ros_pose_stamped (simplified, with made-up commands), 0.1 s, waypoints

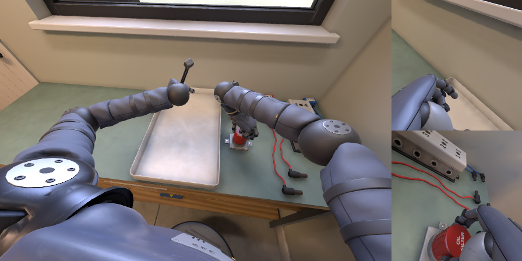R 559 25 73, 0 0 -100, 3 -100 0, 50, tips 19 15 125, 24 79 125, 5 79 125, -10 40 58, -21 40 53. L 618 329 176, 77 -13 -62, -17 -98 0, 39, tips 15 -10 124, 15 -84 125, 6 -43 74, -10 -40 67, -22 -39 60. Base. Head 26 51. Camera 118 33 579, 56 28 -78, 44 -90 0
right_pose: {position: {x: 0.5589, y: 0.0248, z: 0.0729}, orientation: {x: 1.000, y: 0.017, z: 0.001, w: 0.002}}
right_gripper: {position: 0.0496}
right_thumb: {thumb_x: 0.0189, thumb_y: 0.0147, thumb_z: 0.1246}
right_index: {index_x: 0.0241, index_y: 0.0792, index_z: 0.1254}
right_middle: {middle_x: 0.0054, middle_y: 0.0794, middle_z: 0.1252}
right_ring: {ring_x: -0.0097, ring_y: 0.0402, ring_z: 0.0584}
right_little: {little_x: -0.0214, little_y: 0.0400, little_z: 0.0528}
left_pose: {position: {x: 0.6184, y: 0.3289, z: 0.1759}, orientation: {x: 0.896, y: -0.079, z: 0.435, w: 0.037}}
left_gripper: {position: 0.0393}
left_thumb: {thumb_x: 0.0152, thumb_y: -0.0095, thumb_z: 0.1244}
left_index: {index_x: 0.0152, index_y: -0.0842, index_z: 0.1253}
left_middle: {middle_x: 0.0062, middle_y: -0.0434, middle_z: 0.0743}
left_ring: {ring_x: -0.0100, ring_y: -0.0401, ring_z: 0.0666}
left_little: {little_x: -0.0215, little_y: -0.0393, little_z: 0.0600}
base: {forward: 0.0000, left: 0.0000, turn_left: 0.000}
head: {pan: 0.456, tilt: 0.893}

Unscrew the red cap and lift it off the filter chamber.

right_pose: {position: {x: 0.5599, y: 0.0252, z: 0.0754}, orientation: {x: 0.964, y: 0.265, z: -0.001, w: 0.001}}
right_gripper: {position: 0.0351}
right_thumb: {thumb_x: 0.0159, thumb_y: 0.0477, thumb_z: 0.1156}
right_index: {index_x: 0.0217, index_y: 0.0607, index_z: 0.1222}
right_middle: {middle_x: 0.0058, middle_y: 0.0616, middle_z: 0.1203}
right_ring: {ring_x: -0.0098, ring_y: 0.0411, ring_z: 0.0569}
right_little: {little_x: -0.0209, little_y: 0.0399, little_z: 0.0526}
left_pose: {position: {x: 0.6178, y: 0.3292, z: 0.1765}, orientation: {x: 0.896, y: -0.082, z: 0.434, w: 0.042}}
left_gripper: {position: 0.0395}
left_thumb: {thumb_x: 0.0153, thumb_y: -0.0092, thumb_z: 0.1244}
left_index: {index_x: 0.0155, index_y: -0.0847, index_z: 0.1253}
left_middle: {middle_x: 0.0062, middle_y: -0.0434, middle_z: 0.0736}
left_ring: {ring_x: -0.0100, ring_y: -0.0401, ring_z: 0.0667}
left_little: {little_x: -0.0213, little_y: -0.0393, little_z: 0.0601}
base: {forward: 0.0001, left: 0.0000, turn_left: 0.000}
head: {pan: 0.453, tilt: 0.889}
